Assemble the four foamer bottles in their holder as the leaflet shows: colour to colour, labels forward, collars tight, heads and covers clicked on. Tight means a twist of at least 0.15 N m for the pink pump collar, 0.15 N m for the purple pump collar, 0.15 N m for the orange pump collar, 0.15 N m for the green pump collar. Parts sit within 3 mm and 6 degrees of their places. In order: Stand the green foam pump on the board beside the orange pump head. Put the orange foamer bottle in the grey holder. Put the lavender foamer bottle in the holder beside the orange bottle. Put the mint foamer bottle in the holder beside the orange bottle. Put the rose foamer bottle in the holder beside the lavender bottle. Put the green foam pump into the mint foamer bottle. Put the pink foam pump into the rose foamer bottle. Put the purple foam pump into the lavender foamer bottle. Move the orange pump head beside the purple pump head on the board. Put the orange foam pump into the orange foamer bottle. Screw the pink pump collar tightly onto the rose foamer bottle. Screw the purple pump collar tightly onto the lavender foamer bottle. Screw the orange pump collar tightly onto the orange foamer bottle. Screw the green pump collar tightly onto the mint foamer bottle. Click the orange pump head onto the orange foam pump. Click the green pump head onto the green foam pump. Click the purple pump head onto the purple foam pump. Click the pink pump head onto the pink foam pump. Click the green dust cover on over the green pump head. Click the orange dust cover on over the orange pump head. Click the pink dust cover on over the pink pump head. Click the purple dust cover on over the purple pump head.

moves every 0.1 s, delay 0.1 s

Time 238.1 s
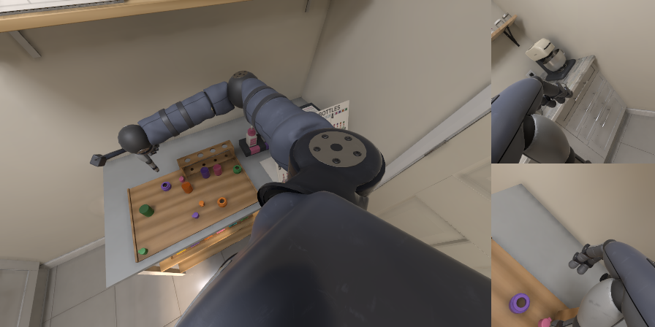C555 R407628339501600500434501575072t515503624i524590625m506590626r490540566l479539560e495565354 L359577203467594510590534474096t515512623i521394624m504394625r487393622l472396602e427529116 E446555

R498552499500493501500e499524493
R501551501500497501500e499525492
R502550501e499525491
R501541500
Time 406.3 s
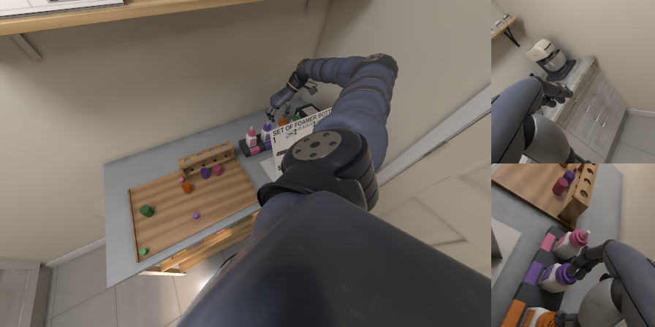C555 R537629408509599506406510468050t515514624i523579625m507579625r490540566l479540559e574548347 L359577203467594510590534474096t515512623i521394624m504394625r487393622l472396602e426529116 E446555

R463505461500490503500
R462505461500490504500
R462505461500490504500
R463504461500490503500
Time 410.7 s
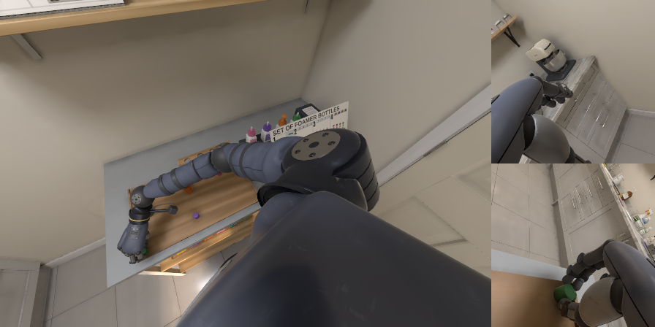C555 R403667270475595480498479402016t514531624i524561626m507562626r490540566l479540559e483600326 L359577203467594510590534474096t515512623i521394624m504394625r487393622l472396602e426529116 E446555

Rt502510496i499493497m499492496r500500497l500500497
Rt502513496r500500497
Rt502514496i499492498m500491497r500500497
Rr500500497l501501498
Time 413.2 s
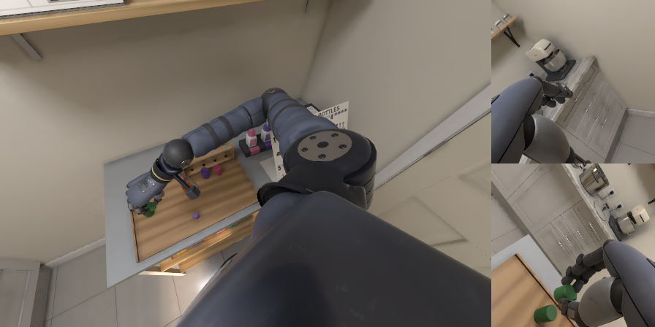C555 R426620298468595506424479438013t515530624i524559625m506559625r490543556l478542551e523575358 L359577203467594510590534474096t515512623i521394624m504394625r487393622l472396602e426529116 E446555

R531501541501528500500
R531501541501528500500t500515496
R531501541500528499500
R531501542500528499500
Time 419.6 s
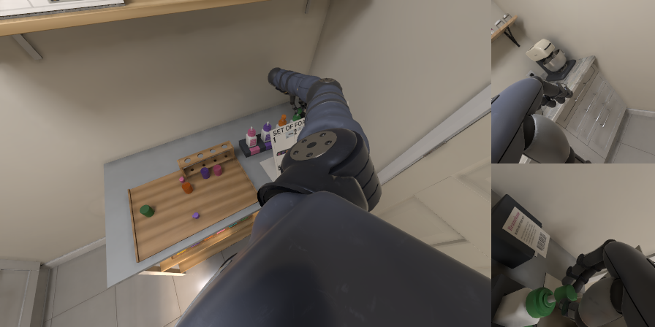C555 R568630428527594480594479528013t514530624i523559625m506559625r490543556l478542551e554567356 L359577203467594510590534474096t515512623i521394624m504394625r487393622l472396602e426529116 E446555

R499506500
hold
hold
R499504501
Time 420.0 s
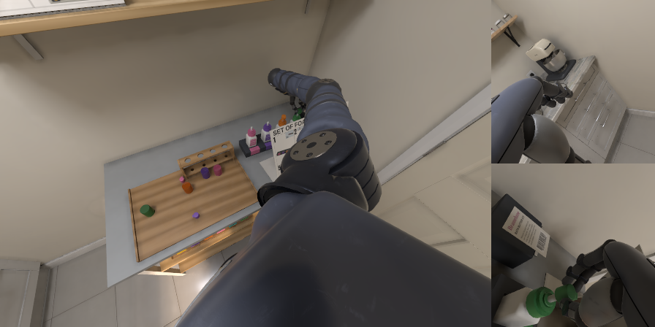C555 R568631428527594480594479528013t514531623i523559625m506559625r490543556l478542551e553567356 L359578203467594510590534474096t515512623i521394624m504394625r487393622l472396602e426529117 E446555

R499503502
R499503501
R498503500
R499503499
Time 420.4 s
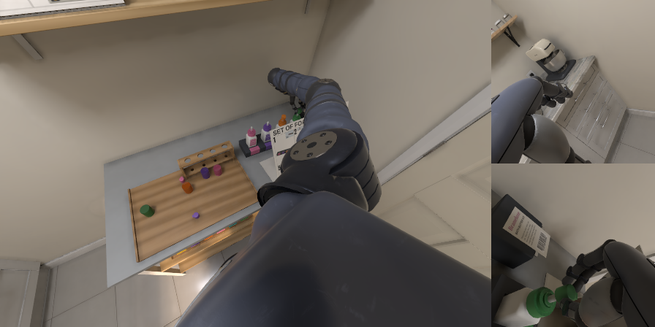C555 R568631428527594480594479528013t514531623i523559625m506559625r490543556l478542551e553567356 L359577203467594510590534474096t515512623i521394624m504394625r487393622l472396602e426529116 E446555

R500503499
hold
R501503500
hold
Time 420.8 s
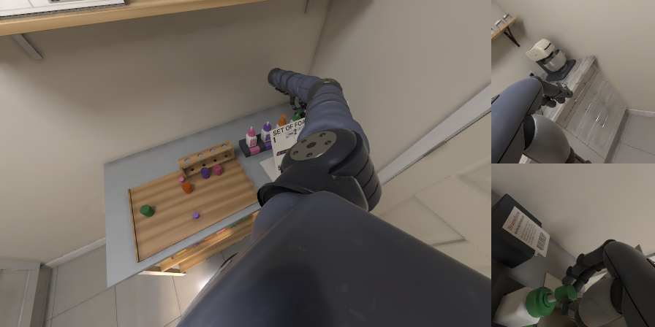C555 R568631427527594480594479528013t514531623i523559625m506559625r490543556l478542551e554567356 L359577203467594510590534474096t515512623i521394624m504394625r487393622l472396602e426529116 E446555

R501503501
R500503502
hold
R499503501
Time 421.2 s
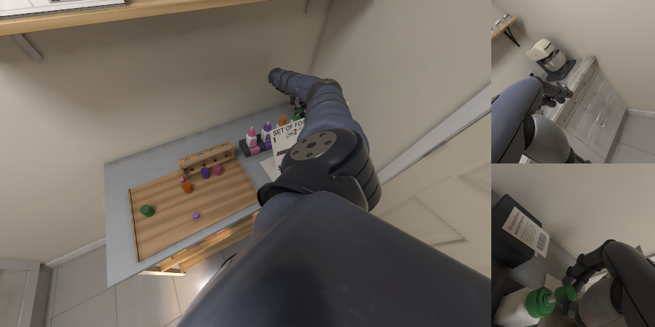C555 R568631428527594480594479528013t514531623i523559625m506559625r490543556l478542551e553567356 L359577203467594510590534474096t515512623i521394624m504394625r487393622l472396602e426529116 E446555

R499503501
R499504500
R500505500
R500505500
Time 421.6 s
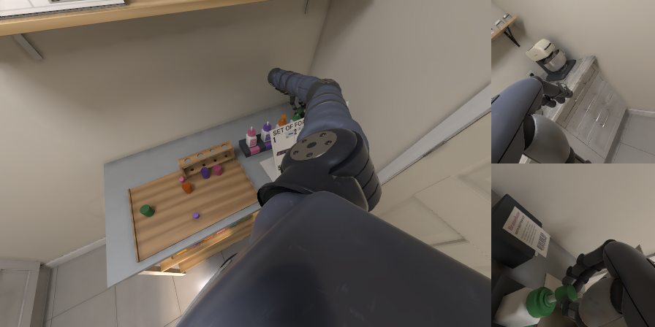C555 R568631428527594480594479528013t514531623i523559625m506559625r490543556l478542551e553567356 L359577203467594510590534474096t515512623i521394624m504394625r487393622l472396602e426529116 E446555

hold
hold
R500504501
R499502501
R499497500
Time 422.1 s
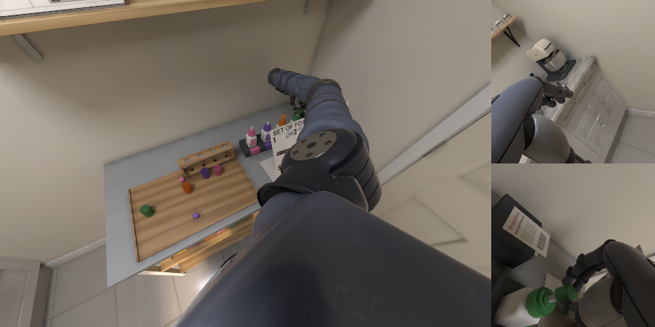C555 R568631428527594480594479528013t514531623i523559625m506559625r490543556l478542551e553567356 L359577203467594510590534474096t515512623i521394624m504394625r487393622l472396602e426529116 E446555

R500494500
hold
R500501500
Rt501514496
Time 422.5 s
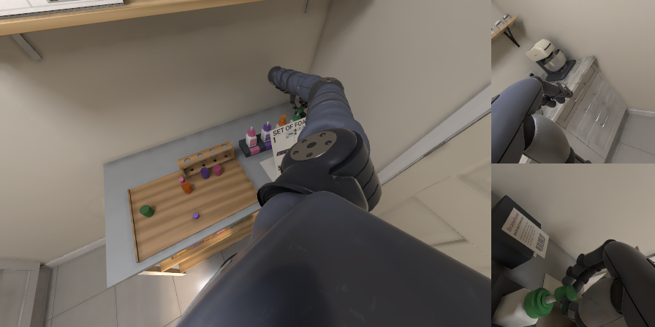C555 R568629427527594480594479528013t515531623i523559625m506559625r490543556l478542551e554566355 L359577203467594510590534474096t515512623i521394624m504394625r487393622l472396602e426529116 E446555

R500501500
hold
hold
hold
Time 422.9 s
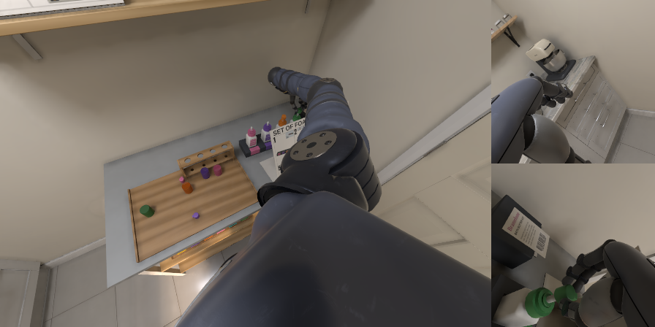C555 R568630427527594480594479528013t515530624i523559625m506559625r490543556l478542551e554566355 L359577203467594510590534474096t515512623i521394624m504394625r487393622l472396602e426529116 E446555

R499501500500499500500
R499502500
R499503499
R500504499
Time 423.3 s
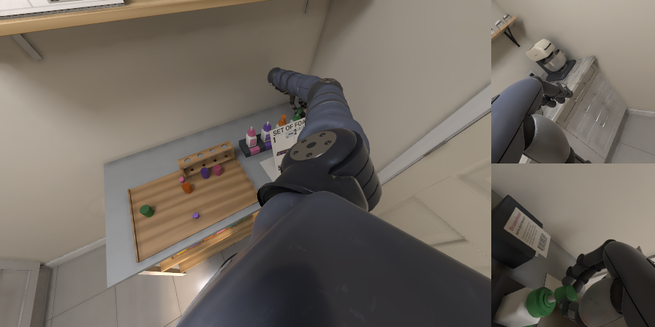C555 R568630427527594480593479529013t514530624i523559625m506559625r490543556l478542551e554567356 L359577203467594510590534474096t515512623i521394624m504394625r487393622l472396602e426529116 E446555

R500505500
hold
R500501501
R500501501
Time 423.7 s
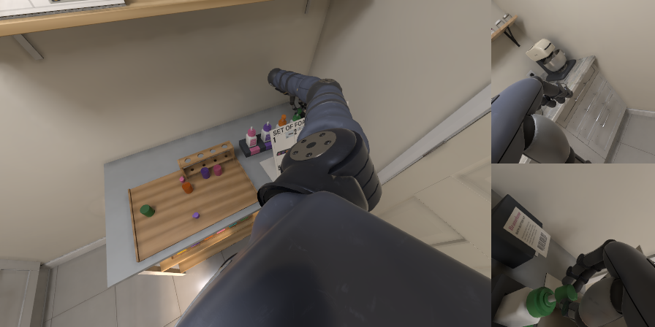C555 R568630428527594480593479529013t514530624i523559625m506559625r490543556l478542551e554567356 L359577203467594510590534474096t515512623i521394624m504394625r487393622l472396602e426529116 E446555

hold
hold
hold
hold
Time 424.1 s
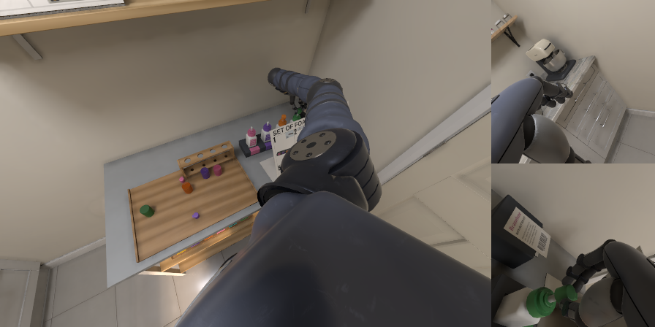C555 R568630428527594480593479529013t514530624i523559625m506559625r490543556l478542551e554567356 L359577203467594510590534474096t515512623i521394624m504394625r487393622l472396602e426529116 E446555

hold
R500502500
hold
hold
R500501500
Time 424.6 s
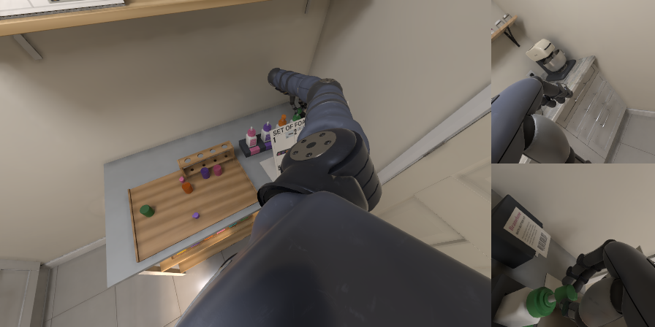C555 R568630428527594480593479529013t514530624i523559625m506559625r490543556l478542551e554567356 L359577203467594510590534474096t515512623i521394624m504394625r487393622l472396602e426529116 E446555

hold
R501500500
R500499500
hold
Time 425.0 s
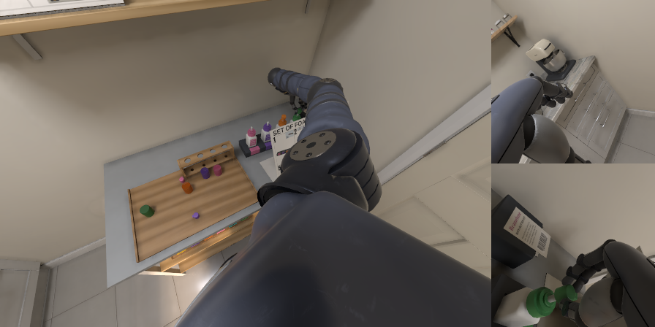C555 R568630427527594480593479529013t514530624i523559625m506559625r490543556l478542551e554566355 L359577203467594510590534474096t515512623i521394624m504394625r487393622l472396602e426529116 E446555

R499501499
hold
R500502500
hold
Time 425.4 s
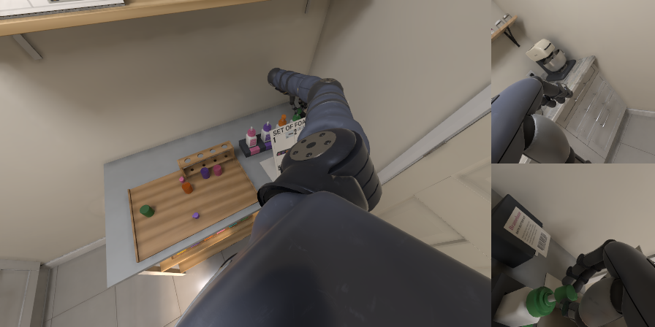C555 R568630427527594480593479529013t514530624i523559625m506559625r490543556l478542551e554567356 L359577203467594510590534474096t515512623i521394624m504394625r487393622l472396602e426529116 E446555

R500502500
hold
R500501502
R499500502
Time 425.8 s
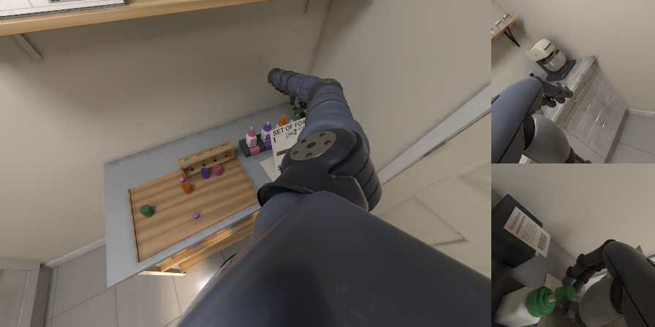C555 R568630428527594480593479529013t514530624i523559625m506559625r490543556l478542551e554567356 L359577203467594510590534474096t515512623i521394624m504394625r487393622l472396602e426529116 E446555

hold
R501499501
R502500501
hold
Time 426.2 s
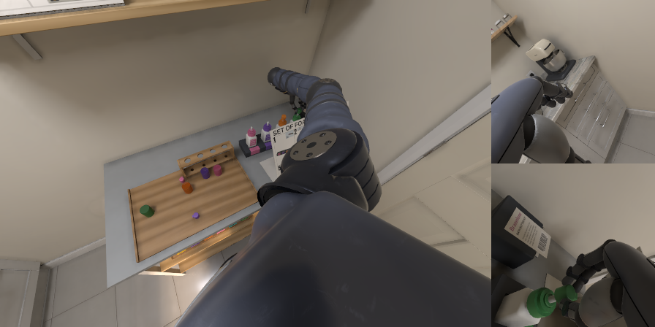C555 R568630428527594480593479529013t514530624i523559625m506559625r490543556l478542551e554567356 L359577203467594510590534474096t515512623i521394624m504394625r487393622l472396602e426529116 E446555

R500501500
R500502500
hold
Rt501514496m500492496
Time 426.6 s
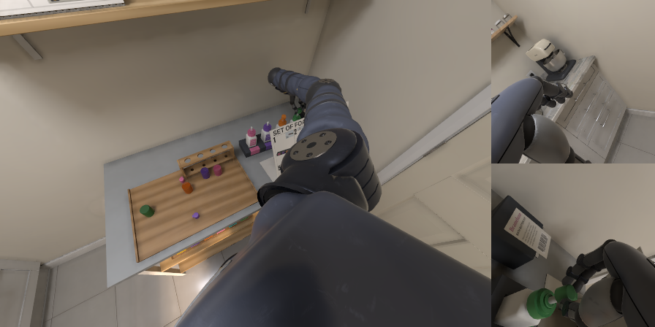C555 R568630428527594480593479529013t514530624i523559625m506559625r490543556l478542551e553567356 L359577203467594510590534474096t515512623i521394624m504394625r487393622l472396602e426529116 E446555

R500502500
R500501499
R501500499
hold
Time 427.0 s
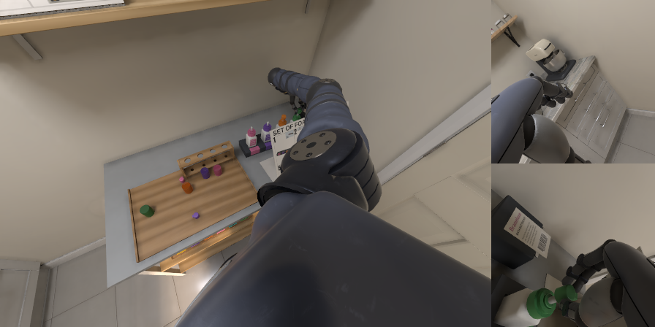C555 R568630428527594480593479529013t514530624i523559625m506559625r490543556l478542551e554567356 L359577203467594510590534474096t515512623i521394624m504394625r487393622l472396602e426529116 E446555

R501499498
hold
R501501499
R501502500
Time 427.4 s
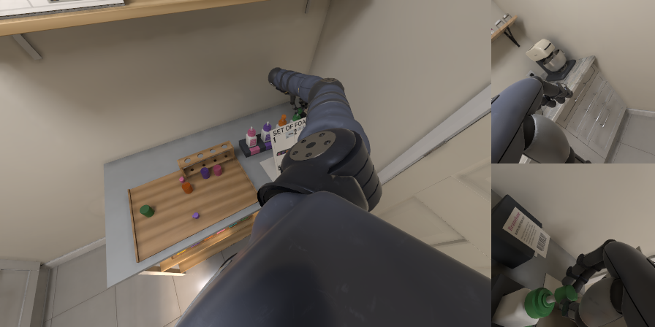C555 R568630427527594480593479529013t514530624i523559625m506558625r490543556l478542551e555566355 L359577203467594510590534474096t515512623i521394624m504394625r487393622l472396602e426529116 E446555

R500502500
hold
R499502501
hold
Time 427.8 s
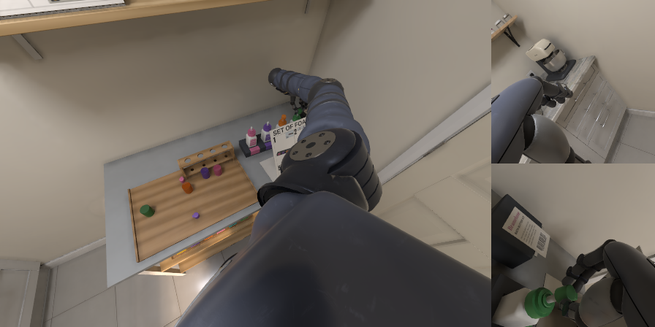C555 R568630427527594480593479529013t514530624i523559625m506559625r490543556l478542551e554567356 L359577203467594510590534474096t515512623i521394624m504394625r487393622l472396602e426529116 E446555

R499501500
R498501499
R498500499
R499499500
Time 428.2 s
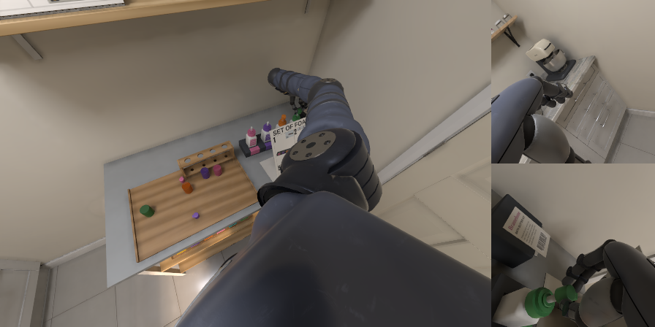C555 R567630427527594480593479529013t514530624i523559625m506558625r490543556l478542551e555566355 L359577203467594510590534474096t515512623i521394624m504394625r487393622l472396602e426529116 E446555

R499500501
R499499501
hold
hold
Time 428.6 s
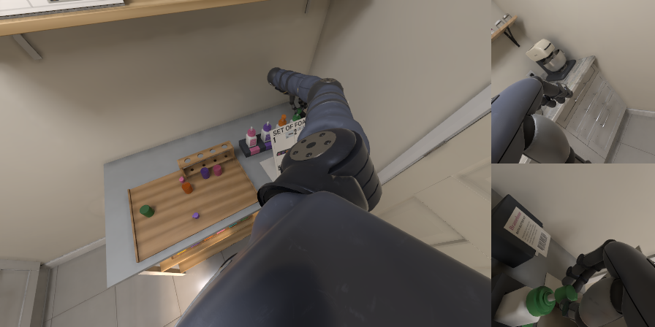C555 R567630427527594480593479529013t514530624i523559625m506558625r490543556l478542551e554566355 L359577203467594510590534474096t515512623i521394624m504394625r487393622l472396602e426529116 E446555

R500501500
R500502500
R500502500
R500502500
R500503500t503515496
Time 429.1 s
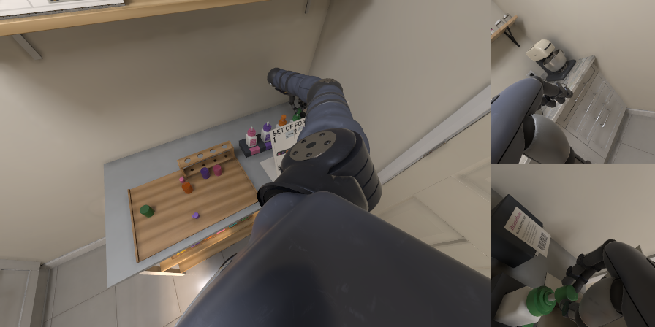C555 R567630427527594480593479529013t514530624i523559625m506558625r490543556l478542551e554567356 L359577203467594510590534474096t515512623i521394624m504394625r487393622l472396602e426529116 E446555

hold
R500502500
R500501502
R500501503
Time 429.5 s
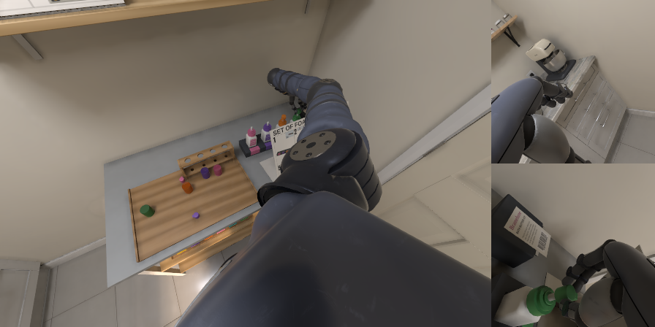C555 R567630428527594480593479529013t514530624i523559625m506558625r490543556l478542551e554567356 L359577203467594510590534474096t515512623i521394624m504394625r487393622l472396602e426529116 E446555

hold
R500500501
hold
hold
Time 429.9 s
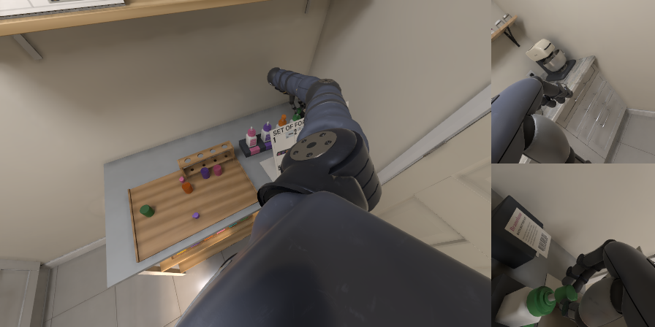C555 R567630428527594480593479529013t514530624i523559625m506558625r490543556l478542551e553567356 L359577203467594510590534474096t515512623i521394624m504394625r487393622l472396602e426529116 E446555

R501499501
R502499501
R501501500
R500502499
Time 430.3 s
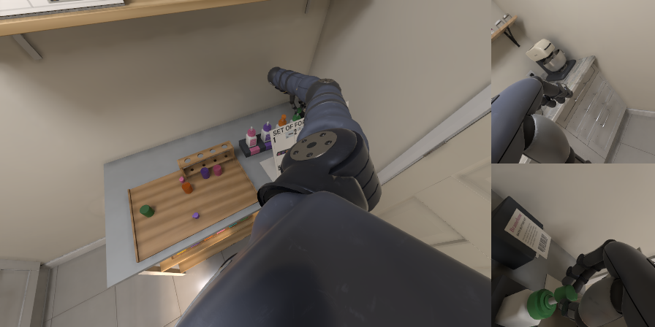C555 R568630428527594480593479529013t515530624i523559625m506558625r490543556l478542551e553567356 L359577203467594510590534474096t515512623i521394624m504394625r487393622l472396602e426529116 E446555

hold
R500502500
R500503500
R499502500
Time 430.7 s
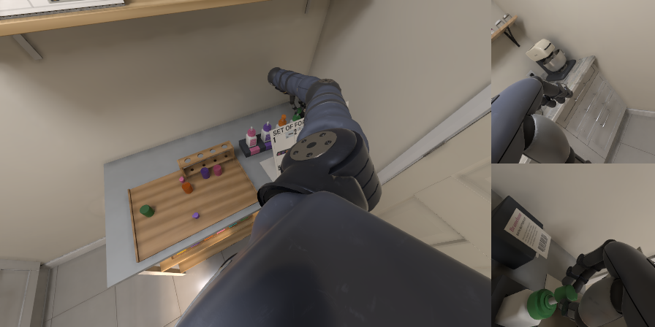C555 R568630428527594480593479529013t515530624i523559625m506558625r490543556l478542551e553567356 L359577203467594510590534474096t515512623i521394624m504394625r487393622l472396602e426529116 E446555

hold
R500501501
R502500501
R501500500
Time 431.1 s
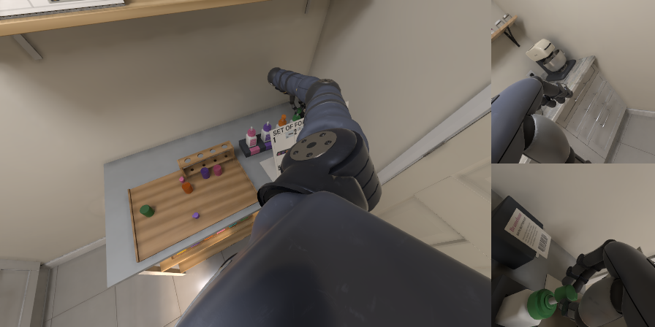C555 R568630428527594480593479529013t515530624i523559625m506558625r490543556l478542551e553567356 L359577203467594510590534474096t515512623i521394624m504394625r487393622l472396602e426529116 E446555

R502499499
R502499498t501515496m500494498
R501501499
R500502500
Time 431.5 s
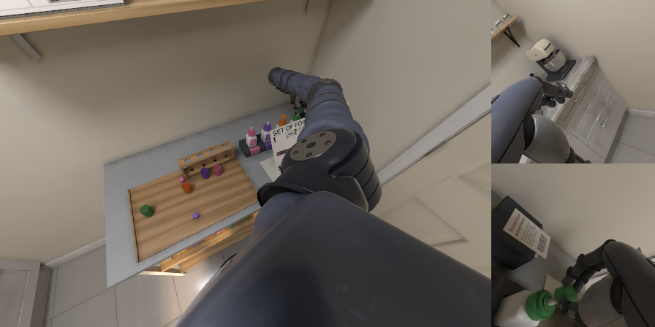C555 R568630428527594480593479529013t515530624i523559625m506558625r490543556l478542551e554567355 L359577203467594510590534474096t515512623i521394624m504394625r487393622l472396602e426529116 E446555

R500502500
R499502500
R499502501
hold
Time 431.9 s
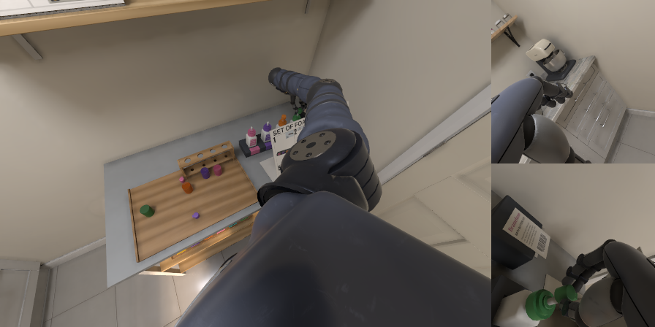C555 R568630428527594480593479529013t514530624i523559625m506559625r490543556l478542551e554567356 L359577203467594510590534474096t515512623i521394624m504394625r487393622l472396602e426529116 E446555

R500501500
R501501499
R500501499
R500499498
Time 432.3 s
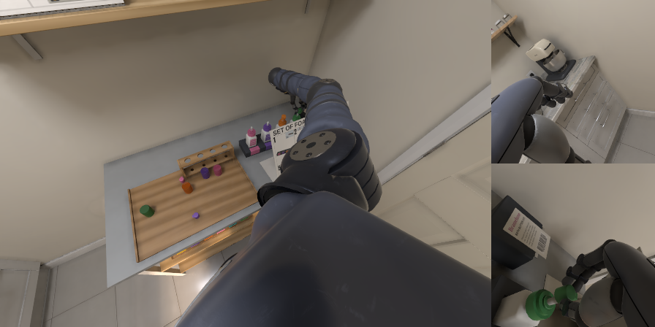C555 R568630428527594480593479529013t514530624i523559625m506559625r490543556l478542551e554567355 L359577203467594510590534474096t515512623i521394624m504394625r487393622l472396602e426529116 E446555

Rm500492496
hold
R500499499
hold
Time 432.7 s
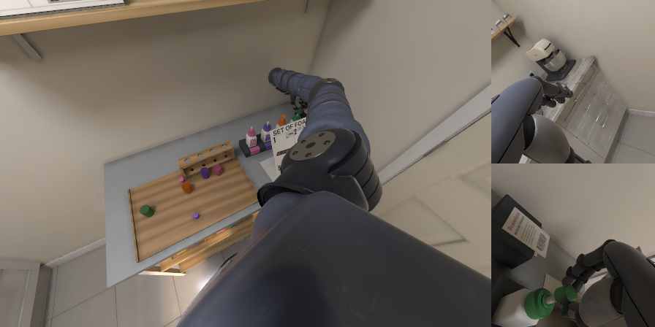C555 R568630427527594480593479529013t514530624i523559625m507558625r490543556l478542551e555566355 L359577203467594510590534474096t515512623i521394624m504394625r487393622l472396602e426529116 E446555

R500500499
R500501500
R500502500
R500503500
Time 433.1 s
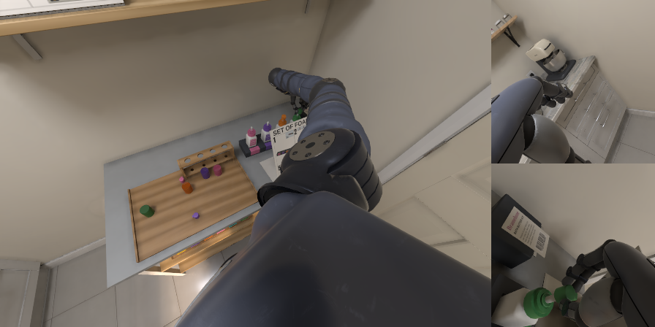C555 R568630427527594480593479529014t514530624i523559625m507558625r490543556l478542551e555566355 L359577203467594510590534474096t515512623i521394624m504394625r487393622l472396602e426529116 E446555

hold
R499502501
R498501501
R498500500
